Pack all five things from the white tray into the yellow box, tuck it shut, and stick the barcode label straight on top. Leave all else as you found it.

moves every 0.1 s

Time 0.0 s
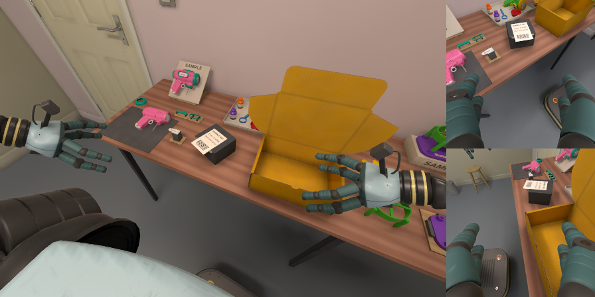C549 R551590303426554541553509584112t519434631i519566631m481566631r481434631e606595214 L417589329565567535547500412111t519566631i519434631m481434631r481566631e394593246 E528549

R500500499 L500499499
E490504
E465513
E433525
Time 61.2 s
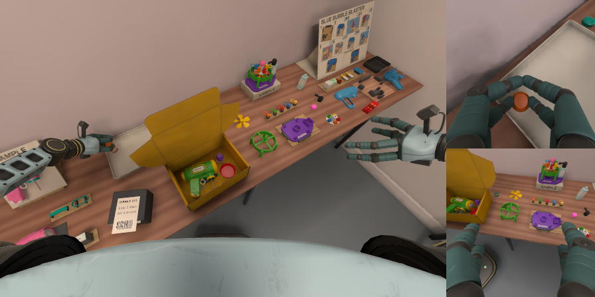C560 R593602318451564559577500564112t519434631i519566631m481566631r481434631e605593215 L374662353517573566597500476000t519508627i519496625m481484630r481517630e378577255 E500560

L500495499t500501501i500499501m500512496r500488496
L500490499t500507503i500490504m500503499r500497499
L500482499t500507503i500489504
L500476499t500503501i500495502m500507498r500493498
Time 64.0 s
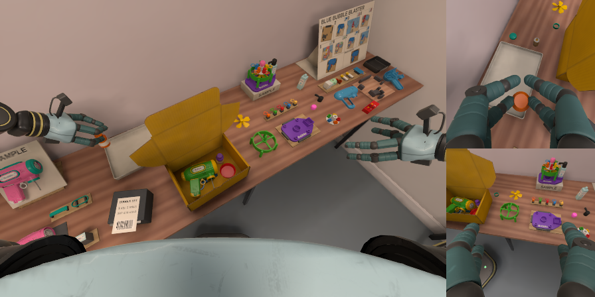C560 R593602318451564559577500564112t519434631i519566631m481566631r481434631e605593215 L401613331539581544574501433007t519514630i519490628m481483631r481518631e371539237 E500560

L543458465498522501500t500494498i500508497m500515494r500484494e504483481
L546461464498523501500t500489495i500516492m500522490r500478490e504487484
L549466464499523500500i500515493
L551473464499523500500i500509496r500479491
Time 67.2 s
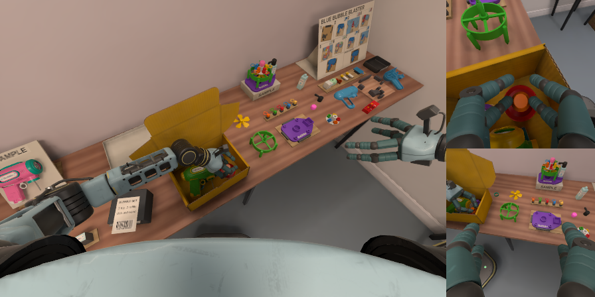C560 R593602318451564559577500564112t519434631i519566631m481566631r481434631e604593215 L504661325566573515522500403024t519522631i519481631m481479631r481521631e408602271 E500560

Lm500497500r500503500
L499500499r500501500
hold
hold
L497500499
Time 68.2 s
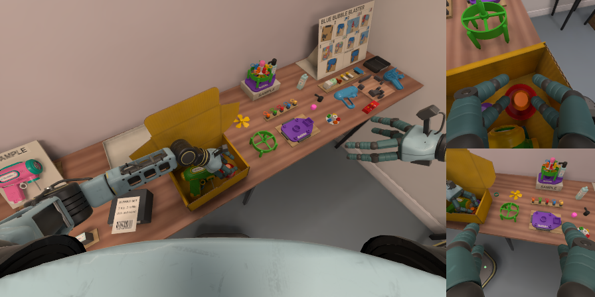C560 R593602318451564559577500564112t519434631i519566631m481566631r481434631e604593215 L503661324566573515522500403031t519524631i519476631m481476631r481524631e408602270 E500560

L497485498
L496474497500498499500
L494466495501496498500
L488459491501493496500e475489490
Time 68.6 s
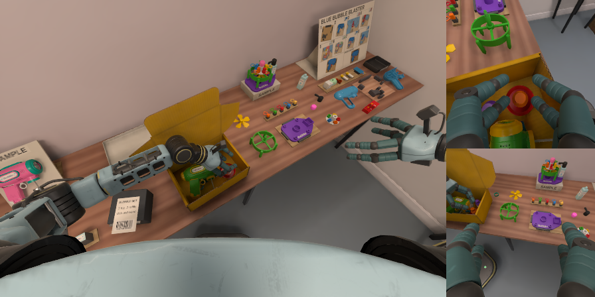C560 R593602317451564559577500564112t519434631i519566631m481566631r481434631e604593215 L502651323567572518526500403031t519524631i519476631m481476631r481524631e405601270 E500560

L480456488502490494500e468486483
L473456486502489493500
L470460487502489493500
L473469490502491494500
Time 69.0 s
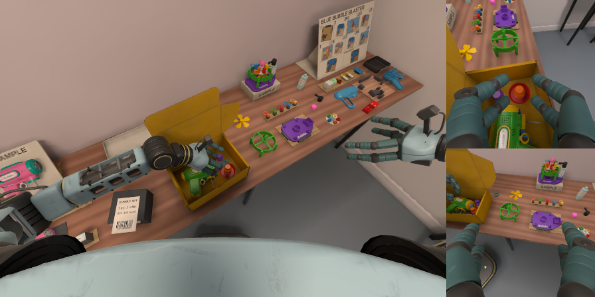C560 R593602318450564559577500564112t519434631i519566631m481566631r481434631e604593215 L493636320569567529538500408031t519524631i519476631m481476631r481524631e393595263 E500560

L479478493502494496500
L488488496501497497500
hold
hold
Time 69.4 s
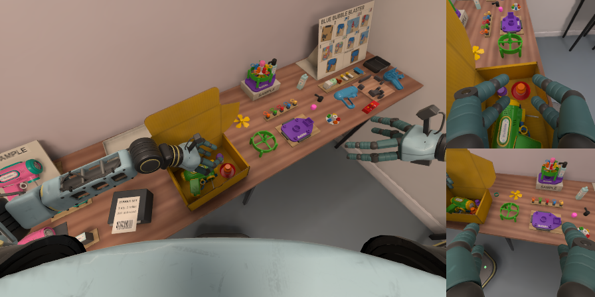C560 R593602318451564559577500564112t519434631i519566631m481566631r481434631e604593215 L489632319570564532542500409031t519524631i519476631m481476631r481524631e387591258 E500560

hold
hold
L499499499 B497495507
B493487520
B489478534
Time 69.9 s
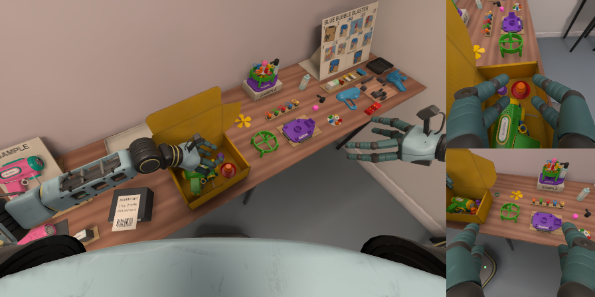C560 R593601317451564559577500564112t519434631i519566631m481566631r481434631e606593214 L489632318570564532542499409031t519524631i519476631m481476631r481524631e389591257 E500560

B485470546
B482463556
B479458565
B478454570
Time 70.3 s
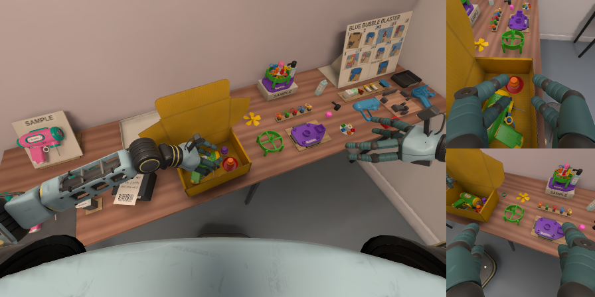C560 R593602317451564559577500564112t519434631i519566631m481566631r481434631e605593215 L489632319570564532542500409031t519524631i519476631m481476631r481524631e388591258 E500560

B477452573
B477452573
B478454571
B480457565
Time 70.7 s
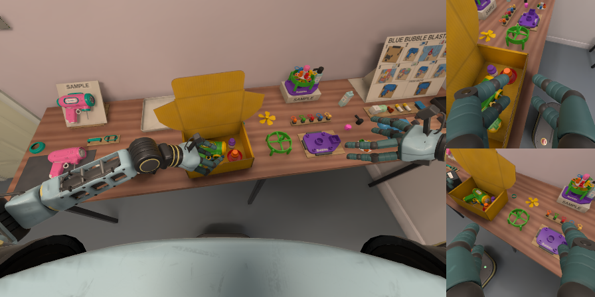C560 R593602318451564559577500564112t519434631i519566631m481566631r481434631e604593216 L489632319570564532542500409031t519524631i519476631m481476631r481524631e387591259 E500560

B483463556
B486470545
B489478533
B493487520
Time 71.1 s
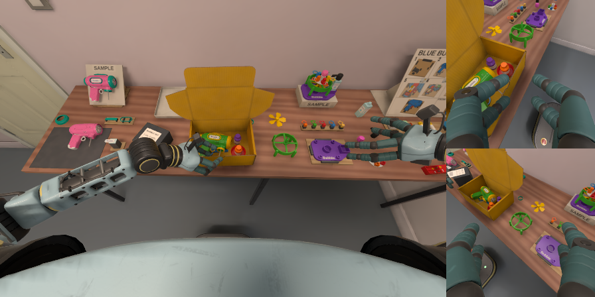C560 R593602318450564559577500564112t519434631i519566631m481566631r481434631e603593216 L488632319570564532542500409031t519524631i519476631m481476631r481524631e386591259 E500560

hold
hold
hold
hold
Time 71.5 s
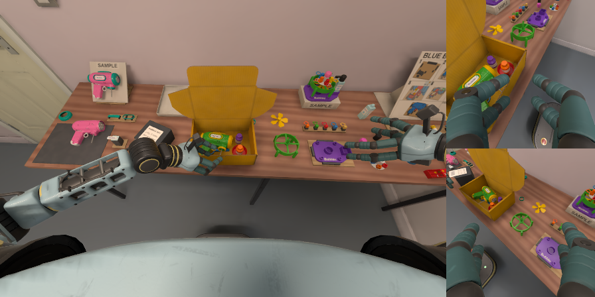C560 R593602318451564559577500564112t519434631i519566631m481566631r481434631e605593215 L489632319570564532542500409031t519524631i519476631m481476631r481524631e387591258 E500560

hold
hold
hold
hold
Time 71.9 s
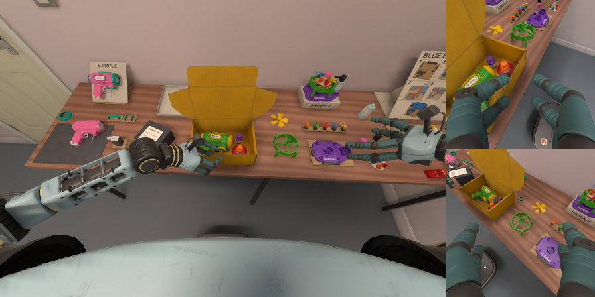C560 R593602318451564559577500564112t519434631i519566631m481566631r481434631e604593215 L489632319570564532542500409031t519524631i519476631m481476631r481524631e387591258 E500560

R495504507500497499500t500502500i500498500m500498500r500502500 L491500507t500498500i500502500m500502500r500498500
R490510515500494498500t500512500i500488500m500488500r500512500 L483501516500501501500t500497499i500504499m500505499r500495499
R484518528500490496500 L471502529501501503500t500499500i500501500m500501500r500499500
R478524538500487495500t500511500i500489500m500489500r500511500 L462503539501502504500r500499500
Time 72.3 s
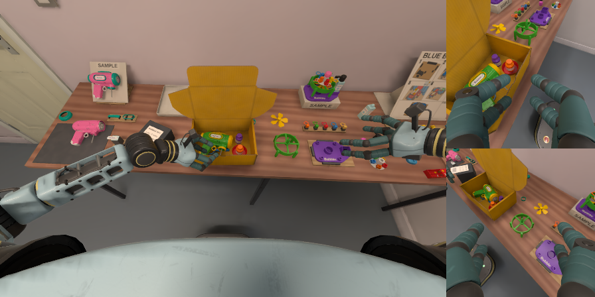C560 R590605323448565556572499569098t519443632i519558632m481558632r481442632e607592220 L484632324569565532541500409027t519522631i519478630m481479631r481521631e386589260 E500560

R474528546500484493500t500511499i500490499m500490499r500510499 L454503545502503504500m500499500
R471529549501483491500t500511500i500489500m500489500r500511500 L450503547503503503500
R471527549502483489500t500511500i500489500m500489500r500511500 L449503546504503503500
R471525549503483487500t500512500i500488500m500488500r500512500 L448503544504503503500
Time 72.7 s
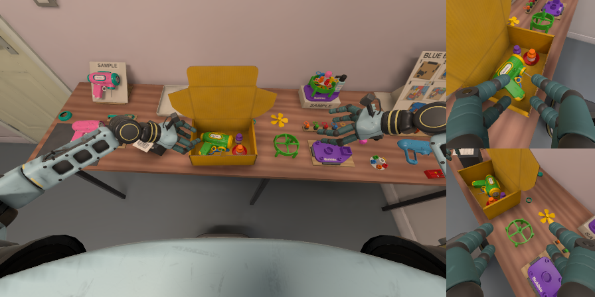C560 R580616339444570544556492582074t519456631i519546631m481546631r481454631e614587239 L467634340568567531538505407028t519522631i519478631m481478631r481522631e384584263 E500560

R471523550503483487500t500512500i500489500m500489500r500511500 L446503541505504503500
R469521551504483486500t500512500i500489500m500489500r500511500 L445503540505504502500
R467519552504484486500t500512500i500488500m500488500r500511500 L446504541506505501500
R466517552504484486500t500512500i500488500m500488500r500512500 L447504542506505501500
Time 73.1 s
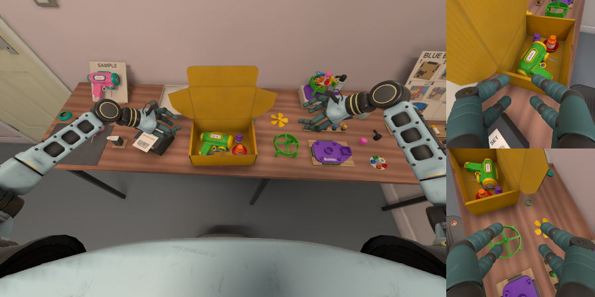C560 R570624357448577536536482592048t519470631i519534631m481534631r481466631e608589261 L448635355568567531532511406028t519522631i519478631m481478631r481522631e386584266 E500560

R466514550503485487500t500505500i500488500m500488500r500512500 L455504545507506500500
R467512547503487488500t500504500i500494500m500494500r500506500 L466503547507507499500
R472509537502490490500 L482502542506506498500
R480507527502493492500t500506499i500494498m500494498r500506498 L494500533504504498500
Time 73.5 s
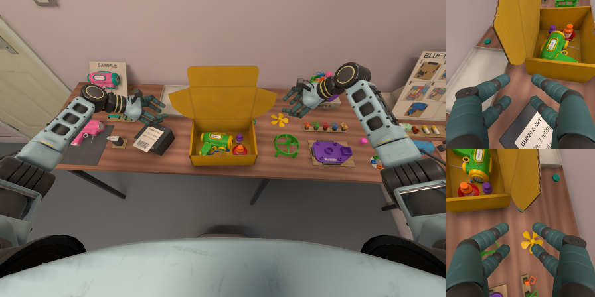C560 R559630373454584529517476596031t519477631i519524631m481524631r481476632e594588281 L435637371572563530525517405028t519522631i519478631m481478631r481522631e397586279 E500560

R489503514502496495500t500501499i500498499m500498499r500502499 L501499519
Rt500501500i500498500m500498500r500502500 L502499507501501501500
Rt500498501 L502499500
hold
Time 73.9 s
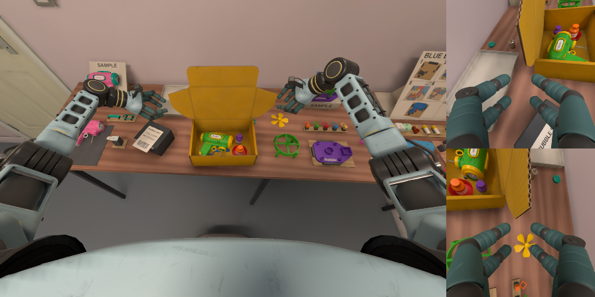C560 R557631377456585529512474596027t519479631i519522631m481522631r481478631e590587285 L435636376573562530523519405028t519522631i519478631m481478631r481522631e403584285 E500560

R499499499t500499500
hold
hold
L501499498
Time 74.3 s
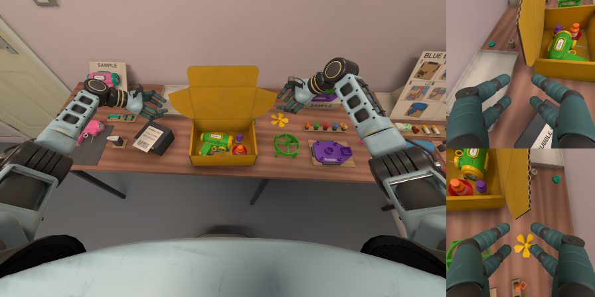C560 R556631377456585529513474596028t519478631i519522631m481522631r481478631e590587285 L435637376572562530523519405028t519522631i519478631m481478631r481522631e403584285 E500560

L502498498
hold
hold
hold
R493500499 L508499498
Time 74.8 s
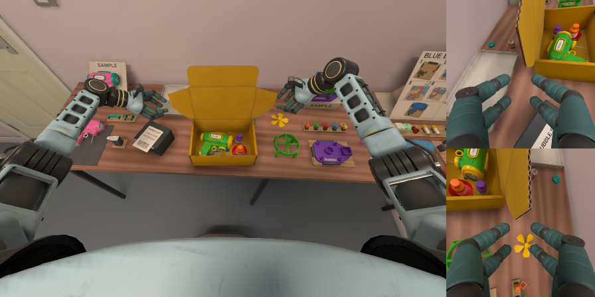C560 R556631377456585529513474596028t519478631i519522631m481522631r481478631e590587285 L435636376572562530523519405028t519522631i519478631m481478631r481522631e403584285 E500560

R485500499 L516499498
R477499498 L524499498
R473499498t500505500i500495500m500495500r500505500 L527499498t500495500i500504500m500504500r500495500
R472499498 L528499499
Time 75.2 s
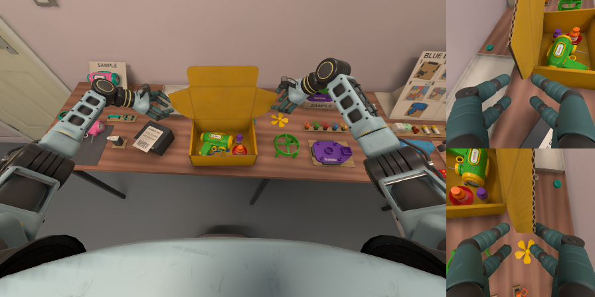C560 R550631377456585529513474596027t519478631i519521631m481521631r481479631e588588285 L442636376572562530523519405027t519522631i519478631m481478631r481521631e403586284 E500560

R474499499t500505500i500495500m500495500r500505500 L527499499t500495500i500504500m500504500r500495500
R477499499t500505500i500495500m500495500r500505500 L525499499t500495500i500504500m500504500r500495500e505501503
R480499499t500505500i500495500m500495500r500505500 L521499498t500495500i500504500m500504500r500495500e504500503
R487499498500500500500t500505500i500495500m500495500r500505500 L514499498t500495500i500504500m500504500r500495500
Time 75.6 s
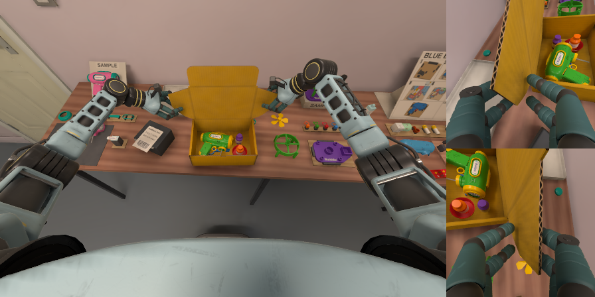C560 R541631377456585529513474596014t519485631i519515631m481515631r481485631e584589287 L451636376572562530523519405016t519515631i519483631m481483631r481515631e405586285 E500560

R494499498t500505500i500495500m500495500r500505500 Lt500495500i500504500m500504500r500495500
Rt500505500i500495500m500495500r500505500 Lt500495500i500504500m500504500r500495500
Rt500505500i500495500m500495500r500505500 Lt500495500i500504500m500504500r500495500
Rt500505500i500495500m500495500r500505500 Lt500495500i500504500m500504500r500495500
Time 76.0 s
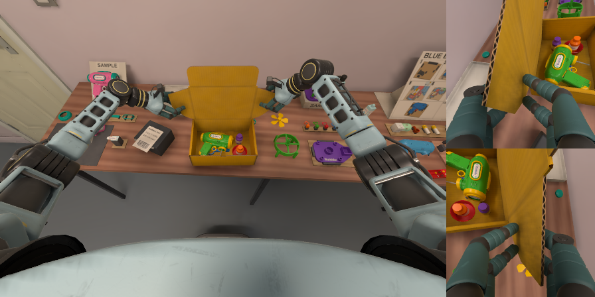C560 R539631377456585529513474596003t519491631i519510631m481510631r481490631e584589287 L453636376572562530523519405006t519509631i519487631m481488631r481510631e405587285 E500560

Rt500505500i500494500m500494500r500505500 Li500504500m500504500r500495500
Rt500502499i500495498m500495498r500504498 Lt500501500i500504500m500504500r500496500
Rt500506496i500489494m500489494r500510495 Lt500499499i500500501m500501500r500499500
Rt500510495i500483491m500484491r500515492 L500499499t500494498i500506498m500506498r500494497
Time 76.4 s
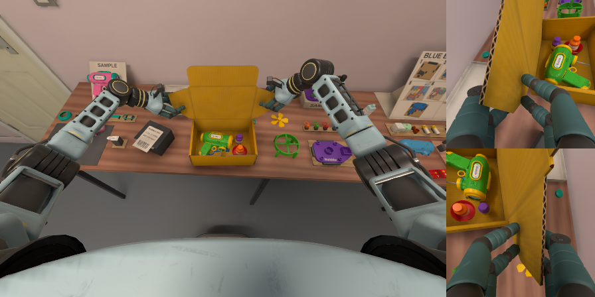C560 R539631377456585529512474596000t519492631i519508632m481508632r481492631e584589287 L453636376572562530523519405002t519508631i519490631m481490631r481507632e405587285 E500560

Rt500510494i500484491r500516491 Lt500489496i500511495m500511495r500487494
Rt500510495r500515492 Lt500488495i500515492m500516492r500483491
Li500515492r500485492
Rt500509496
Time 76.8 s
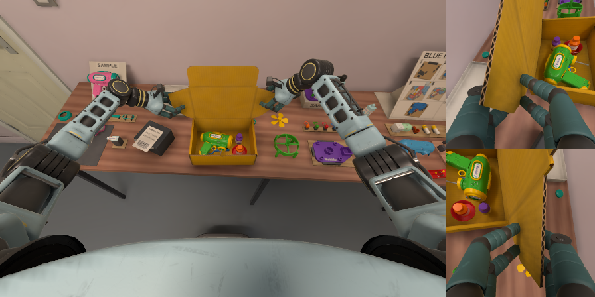C560 R539631377456585529512474596000t519493630i519507631m481507631r481493631e584589287 L453637376572562530523519404000t519505631i519491631m481491631r481505631e405587285 E500560

R501498498 L499498498
hold
R501498498
R501498498 L499498499
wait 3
R501499497499503500500 L499499497499497500500
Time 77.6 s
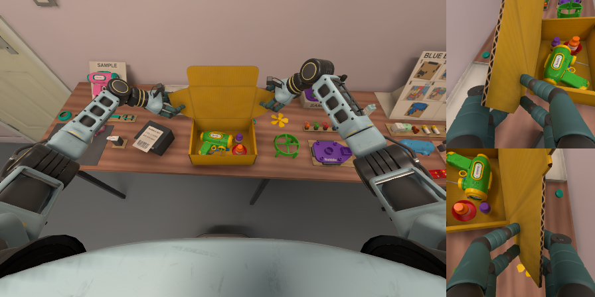C560 R539630377456585529512474596000t519493630i519507631m481507631r481493631e584589287 L453636376572562530523519404000t519505631i519491631m481491631r481505631e405587285 E500560

R500499495497507500500 L499499495498494500500
R500499492495512500500 L500499491496489499500
R499498490493516501500 L500499489495486499500
R499498489492519502500 L502499487494484499500
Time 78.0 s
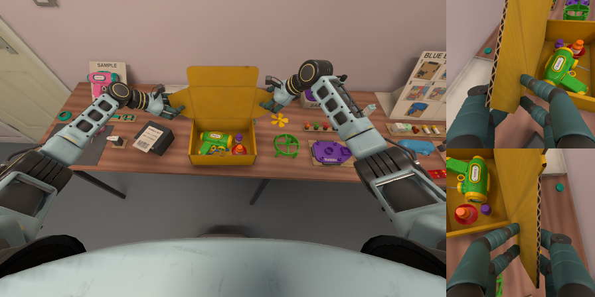C560 R539631375460587529524479595000t519493630i519507631m481507631r481493630e585590285 L453636374569563535533515407000t519505631i519491630m481491631r481505630e401587280 E500560

R498498489492520502500 L503498487494483498500
R498499489492520503500 L504499487494483497500
R497499490493519503500 L504499488494484497500
R496499491493519504500i500486493m500484492r500512494 L506499489495484497500
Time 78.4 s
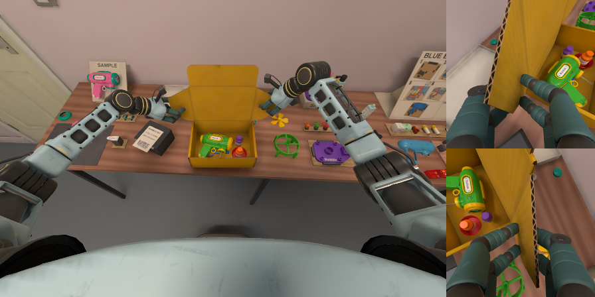C560 R538630372464589530547489588000t518492631i519506630m481508631r481494630e585592284 L454636371563565543551507415000t519506631i519491630m481490631r481504630e395587275 E500560

R495499491493519505500 L507499489495484496500r500488494
R493499490493520506500 L508499489495483495500
R493499491493521506500 L509499489495483495500
R492499491494521507500 L510499490495483495500
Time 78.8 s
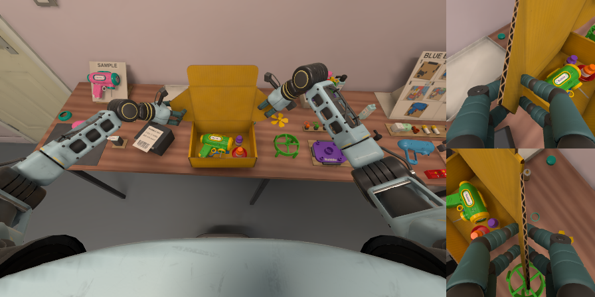C560 R537631369467589530567500574000t518492631i519506630m481508631r481494630e584594282 L456636368556565552568500426000t519506631i519492630m481490631r481504630e391587271 E500560

R491499492494520507500 L511499491495483494500e498501496
R491499493495520508500 L511499492496483494500
R490499493495520508500 L512499492497483494500
R490499494496519508500 L512499493497484494500
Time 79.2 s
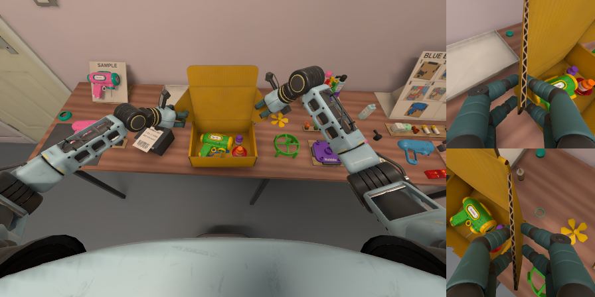C560 R534630367467589532583510555000t518492631i519506630m481507630r481493630e583597280 L459636365548565559581492442000t519506631i519492630m481490630r481504630e391588269 E500560

R490499494497519508500 L512500494498484493500
R490500494499519509500 L512500495499484493500
R490500493500520509500 L512501494500483493500
R490501493502519509500 L512501494502484493500
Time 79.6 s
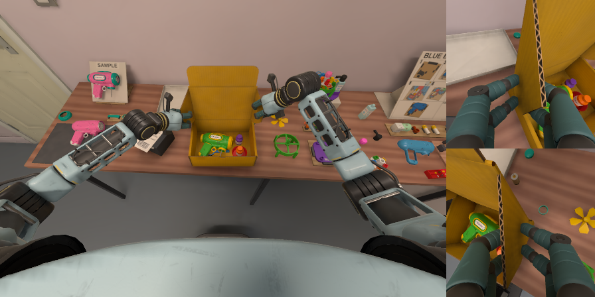C560 R531631365467586538592520534000t518492631i519506630m481507630r481493631e581601277 L462636364541563566590484459000t519506631i519492630m481491630r481505630e394594266 E500560

R490502493504518509500 L512502494504484493500
R490503491507517508500t500511495i500488494m500486493r500514493 L512504494507484494500
R490505489510516508500e499516472 L511505492511484494500i500512494m500515493
R491507487514513507500e502517466 L509508490515487495500
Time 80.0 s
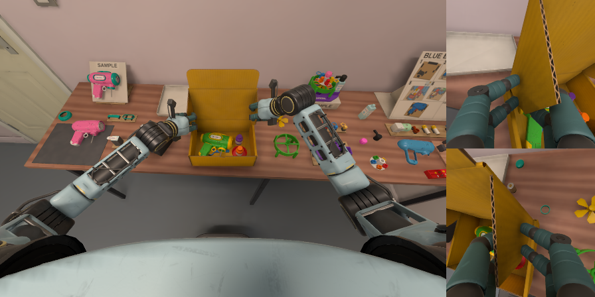C560 R528632363469580551595528515000t518492631i519506630m481506630r481492631e580606269 L466637362532555578595479476000t519506631i519492630m481491630r481505631e402604258 E500560

R493510485517509505500e503516462 L506510489517491496500
R496512484519504502500e505514459 L503512489519495498500
R499514483520500500500m500488494r500515492e508510459 L500513489520499500500
R501514484520496498500 L497514489520503503500
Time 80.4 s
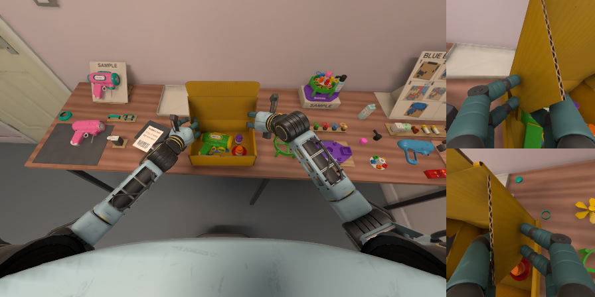C560 R527635359470566569595529513000t518492631i519506630m481506629r481492631e581611256 L467641359527536589596481479000t519507631i519492629m481491630r481505631e412613245 E500560

R502514486518493496500 L496514490518506504500
R502512490515493495500 L496511492514506504500
R502509493511494496500 L497508494510504503500
R501506495 L498505496506502502500
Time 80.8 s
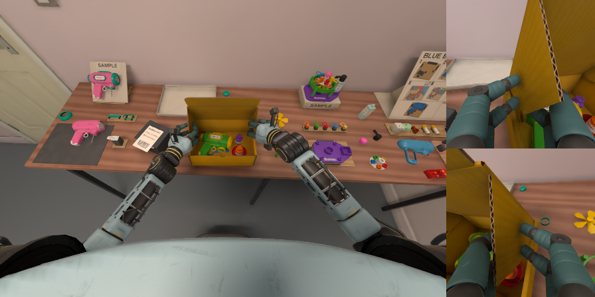C560 R527639356468554578595521524000t518492631i519506630m481506629r481492631e585612248 L466644357532520593595490470000t519506631i519492629m481492630r481506631e420616237 E500560

R500503497503498499500 L499502498503501501500
hold
Lt500489494i500511495m500514494r500486492
hold
Rt500509496i500491496m500491497r500512494
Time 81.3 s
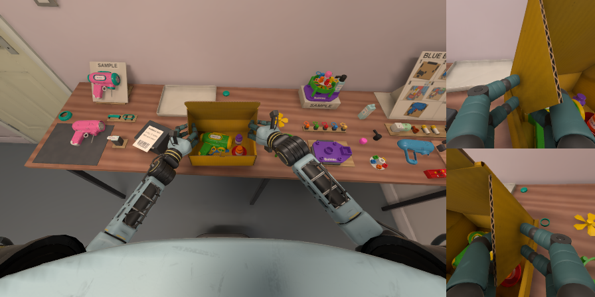C560 R527639355467553579595519526000t518491631i519506630m481507630r481491631e585612246 L466645356532519593595492469000t519506631i519492629m481492630r481506631e422616236 E500560

Rt500503499i500497499m500497499r500504498
Rt500499500i500501500m500501500r500499500
Rt500497500i500503500m500503500r500497500
Rt500495500i500505500m500505500r500495500
Rt500491499i500511500m500511500r500491499
Rt500493500i500512501m500512501r500492500
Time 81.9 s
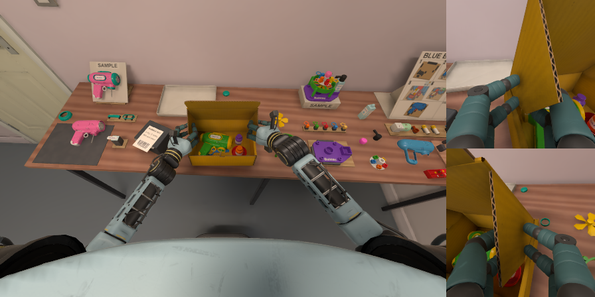C560 R527640355467553578594519527013t518485631i519513630m481514630r481485631e585612246 L466645357532519593595492469000t519506631i519492629m481492630r481506631e422616236 E500560

Ri500507501m500511501r500495500
R500499498m500504501
R501498490m500499500
R501498480m500497500
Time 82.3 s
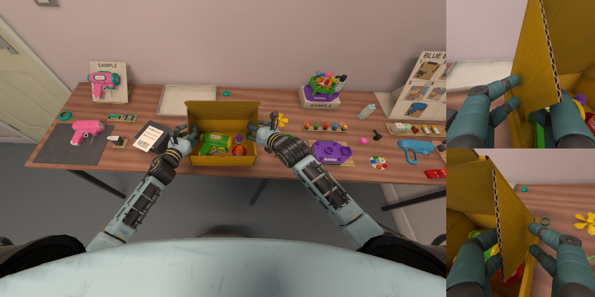C560 R528639353467553579594519527020t518482631i519518631m481520631r481482631e586612245 L466645356532519593595492469000t519506631i519492629m481492630r481506631e422616236 E500560

R501497469
R500497463e508496470
R501496460
R501494460500499500500t500494500i500506500m500506500r500493500
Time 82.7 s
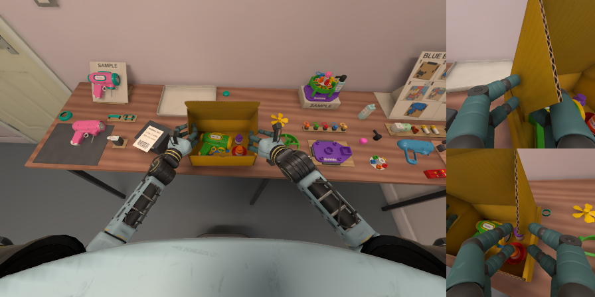C560 R528638341467553579594519527020t518482631i519518631m481518631r481482631e588611235 L466645357532519593595492469000t519506631i519492629m481492630r481506631e422616236 E500560

R497488462499497500500t500482500i500518500m500518500r500482500
R490481467499493499500t500481500i500519500m500519500r500480500 Li500511496m500513495r500485492
R479469476498487499500m500515500r500485500
R470460485496482498500
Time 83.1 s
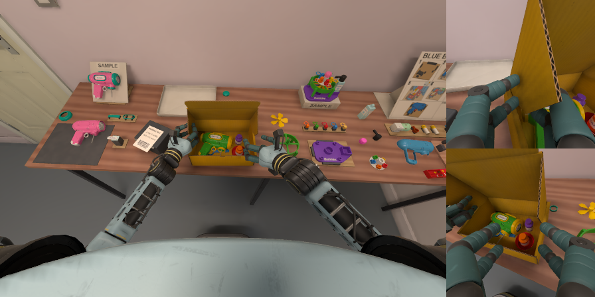C560 R523631330460554574592519536056t518463631i519536631m481536631r481464631e593607229 L466645357532519593595492469000t519506631i519492630m481491630r481506631e422616236 E500560

R464453492496479497500e517492549
R461450495496477496500
R461447498497476495500
R461445501498476494500
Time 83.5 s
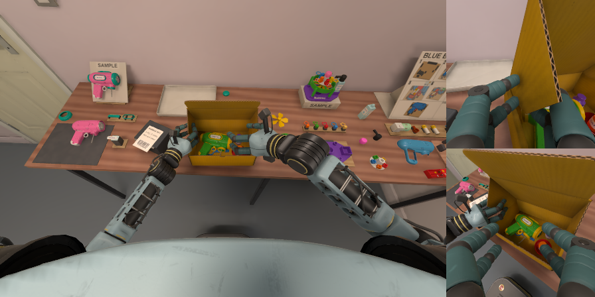C560 R510613328446560559580516558059t518462631i519538631m481538631r481462631e596605247 L466645357532519593595492469000t519506631i519492630m481491630r481506631e422616236 E500560

R462443505499476494500
R463443509500477494500
R465446515501477494500
R466450521502477493500
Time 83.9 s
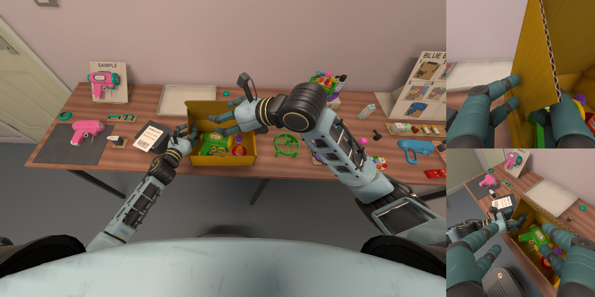C560 R497594332437565543563510577059t518462631i519538631m481538631r481462631e588601271 L466645356532519593595492469000t519506631i519492630m481491630r481506631e422616236 E500560

R468458529502477493500
R470467536503478493500
R472479541503478493500
R473488544504478492500 L501500499
